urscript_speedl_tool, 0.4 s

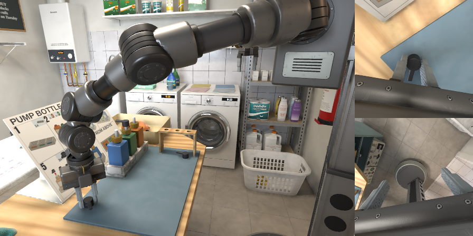R 393 122 1226, 1 100 0, 86 0 51, 110. L -271 429 516, -1 100 0, 86 0 51, 27. Base. Camera 453, 0 32 95, 100 1 0

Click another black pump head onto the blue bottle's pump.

speedl(in_tool([0.000, 0.000, 0.000, 0.00, 0.00, 0.00]), a=5) # right
rq_move(0) # right
speedl(in_tool([0.020, 0.017, -0.133, 0.00, 0.00, 0.31]), a=5) # left
rq_move(220) # left
set_base([0.000, 0.000, 0.000])
